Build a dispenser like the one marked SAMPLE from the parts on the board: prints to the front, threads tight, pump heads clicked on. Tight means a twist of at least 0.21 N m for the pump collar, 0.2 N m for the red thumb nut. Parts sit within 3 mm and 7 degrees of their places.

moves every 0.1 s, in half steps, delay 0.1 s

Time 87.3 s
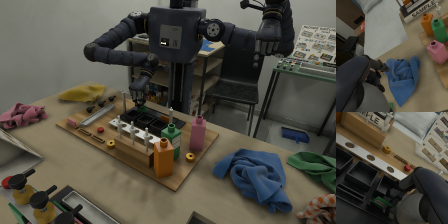C531 R475623470501597476446481418000t516538624i524553626m507553625r490543556l478542551e410578524 L584555439500600500538500592072t515512623i515395624m506456574r490460567l479462560e637559503

R499510487525500500500
R501512488520500503500e512488485
R502508494512500503500
hold
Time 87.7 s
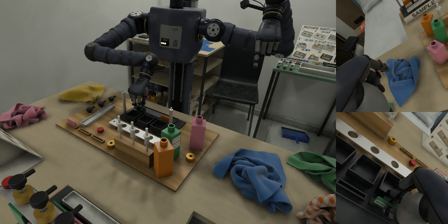C531 R475625468501600492446494416000t516538624i524553626m507553625r490543556l478542551e412576522 L584555439500600500538500593072t515512623i515395624m506456574r490460567l479462560e637559503

hold
hold
hold
hold
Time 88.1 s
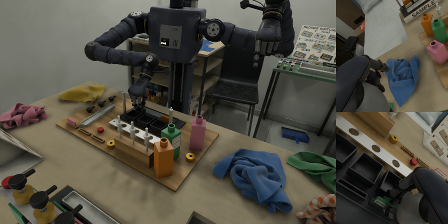C531 R475625468500600494446495416000t516538624i524553626m507553625r490543556l478542551e412576521 L584555440500600500538500592072t515512623i515395624m506456574r490460567l479462560e637559503

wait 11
Ri498490496m499493497
hold
hold
hold
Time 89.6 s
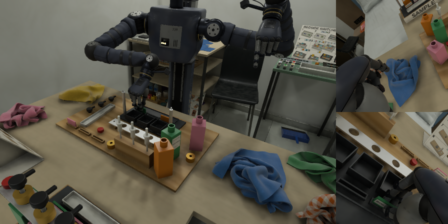C531 R475625468500600494446495416000t516538624i524553626m507553625r490543556l478542551e412576521 L584555440500600500538500592072t515512623i515395624m506456574r490460567l479462560e637559503

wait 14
R500500500t501512496i498493497m499495498
Rt500503499i499498499m500499499
R500498500t500499500i500501500m500501500
R498494499t500498500i500502500m500502500
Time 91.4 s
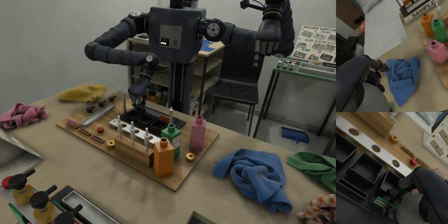C531 R475625468500600494446495416001t516538624i525554626m506554625r490543556l478542551e412576521 L584555439500600500538500592072t515512623i515395624m506456574r490460567l479462560e637559503

R498486499t500497500i500503500m500503500
R500474500t500496500i500505500m500505500
R500456500t500494500i500508500m500507500r500499502l500498504
R498438499t500497500i499506500r500498506l500499503
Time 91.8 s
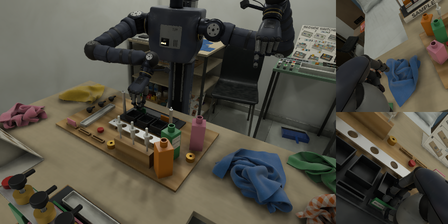C531 R475622468500600494446495416008t515534624i524557626m506558625r490543556l478542551e412575521 L584555439500600500538500592072t515512623i515395624m506456574r490460567l479462560e637559503

R489418495r500499504l501498506e489456493
R474404489502500501500r500498506l501499504e480446499
R449410481r500499505l501499504e468448512
R425430472r500498503e455458530
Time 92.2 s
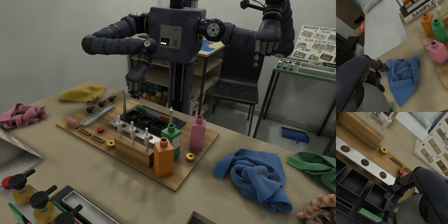C531 R473608467500600494446495416017t515531624i524563626m506563625r490542561l478539556e410566519 L584555439500600500538500592072t515512623i515395624m506456574r490460567l479462560e637559503

R408456465502502499500r500500502e448472542
R399478461e451478545
R397498461502500501500
R397510461502500501500
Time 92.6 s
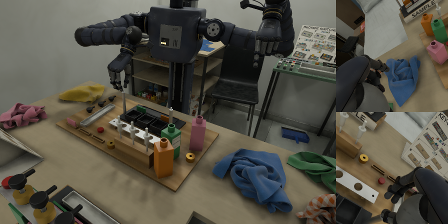C531 R454595460500600496446497416017t515531624i524563626m506563625r490540565l479539559e400559527 L583555440500600500538500592072t515512623i515395624m506456574r490460567l479462560e637559503

R397520461
R399528461500502500500
R402538462
R404546463502502501500
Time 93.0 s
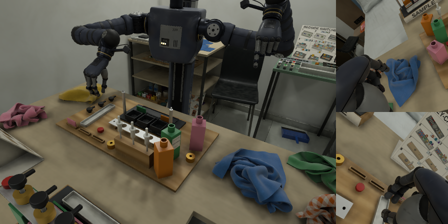C531 R432599452500600498446498416017t515531624i524563626m506563625r490540566l479539559e393560536 L584555440500600500538500593072t515512623i515395624m506456574r490460567l479462560e637559503

R408552464e492512516
R414558467
R429560473
R447558480500500500500
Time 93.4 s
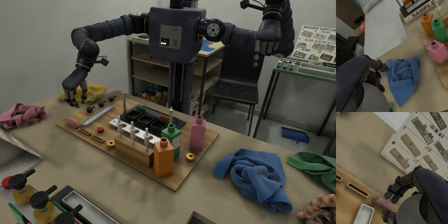C531 R412609444500600499445499417017t515531624i524563626m506563625r490540566l479539559e391563539 L584555439500600500538500593072t515512623i515395624m506456574r490460567l479462560e637559503

R468548488
R484536492
R493518496499500502500
R498506499
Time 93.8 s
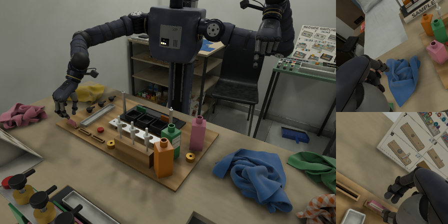C531 R404620441501600500445500416017t515531624i524563626m506563625r490540566l479539559e392568539 L583555439500600500538500592072t515512623i515395624m506456574r490460567l479462560e637559503

hold
hold
hold
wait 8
R500510500
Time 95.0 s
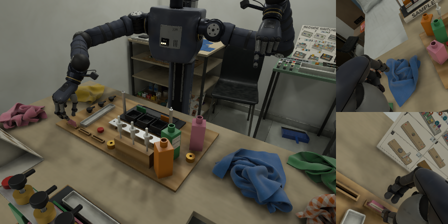C531 R404621441500600499445499417017t515531624i524563626m506563625r490540566l479539559e392568539 L584555439500600500538500592072t515512623i515395624m506456574r490460567l479462560e637559503

R500520500
R502526501
R500522500
R499514502
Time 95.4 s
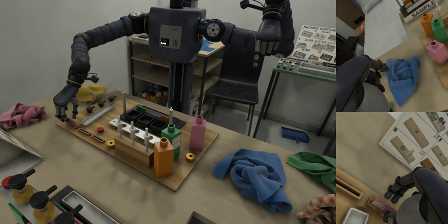C531 R404625441500600499445500417017t515531624i524563626m506563625r490540566l479539559e393570539 L584555439500600500538500592072t515512623i515395624m506456574r490460567l479462560e637559503

hold
hold
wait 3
R500504500t500504500i500493499m500495500
R500506500
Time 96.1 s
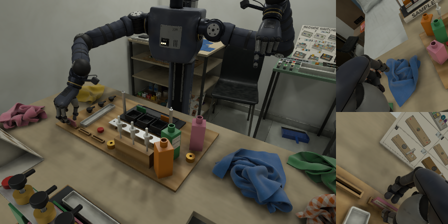C531 R404626441500600499445499417017t515531624i524563626m506563625r490540566l479539559e393571539 L584555439500600500538500592072t515512623i515395624m506456574r490460567l479462560e637559503

R500506500i500494500m500495500
Rt499503500i500496500m500495500
Rt499503500i500495500m500495500
Rt500503500i500495500m500495500
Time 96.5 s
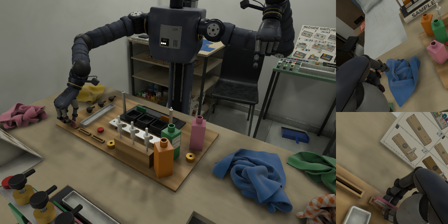C531 R404627441500600499445499417006t515535624i524556626m506557625r490540566l479539559e393571539 L584555439500600500538500592072t515512623i515395624m506456574r490460567l479462560e637559503

Rt500501500i500499500m500499500
Rt501508497i499497498m500497498r500500499l500500499
Rt502515494i498494496m499494496r500500497l500500498
Rt502518493i498492496m499492495l501500497
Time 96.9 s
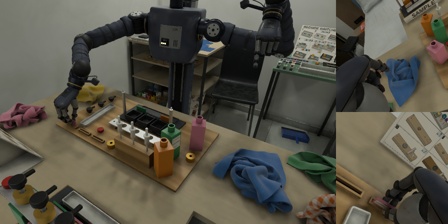C531 R404627441500600499445499417002t515537624i524554626m507554626r490540565l479539559e393571539 L584555439500600500538500592072t515512623i515395624m506456574r490460567l479462560e637559503

Rt502516494r500500497
Ri498491497r500500497l501501497
Rr500500497
Rr500500497l500500498
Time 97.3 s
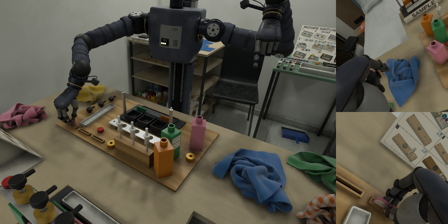C531 R404627441500600499445499417000t515538623i524553625m506553625r490540562l479539556e393571539 L584555439500600500538500592072t515512623i515395624m506456574r490460567l479462560e637559503

Rt502516494r500501497l500500498
hold
hold
Rr499501498l500501499
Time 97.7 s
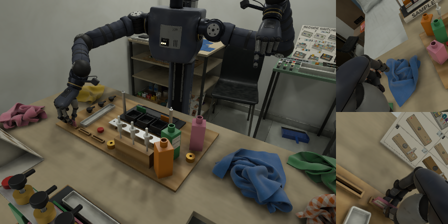C531 R404627441500600499445499417000t515538624i524553625m506553625r490541558l479540553e393571539 L584555439500600500538500592072t515512623i515395624m506456574r490460567l479462560e637559503

hold
hold
Rr500502499l500501499
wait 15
Rt501516494m499493497
hold
hold
R500488500
R504476501
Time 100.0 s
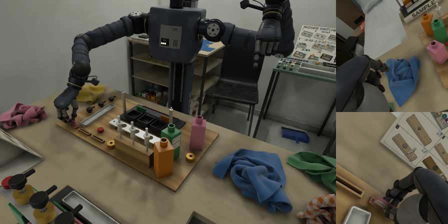C531 R404627441500600499445499417000t515538623i524553625m505553625r490543556l478542551e393571539 L584555439500600500538500592072t515512623i515395624m506456574r490460567l479462560e637559503

R515462504e494478500
R535456509498502499500
R562452514496502499500
R586456520494500498500
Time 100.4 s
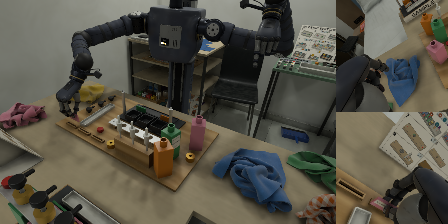C531 R409619442500600498444499417000t514538623i524553625m505554625r490543556l478542551e392568539 L583555439500600500538500592072t515512623i515395624m506456574r490460567l479462560e637559503

R598460521494500500500
R602468522494500500500
R604474523494500498500e520496472
R604478523494500498500e526496465
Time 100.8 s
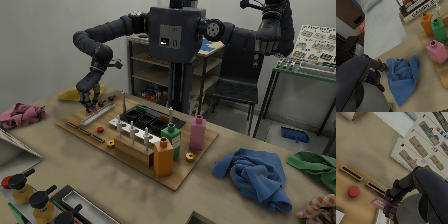C531 R427611446500600494444495417000t514538623i524553625m505554625r490543556l478542551e394567537 L584555440500600500538500592072t515512623i515395624m506456574r490460567l479462560e637559503

R605480524494500500500e531500461
R605486524496500501500e538506456
R605490524496498499500e545506454
R605494524494498498500
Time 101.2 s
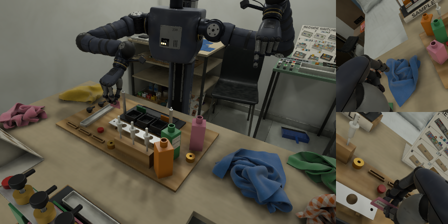C531 R452607451500599488444490418000t514538623i524553625m505554625r490543556l478542551e400567529 L584555439500600500538500592072t515512623i515395624m506456574r490460567l479462560e637559503

R605502525494500500500
R605510525494500500500
R604524523494500498500e569522458
R598534521494500498500i498491496
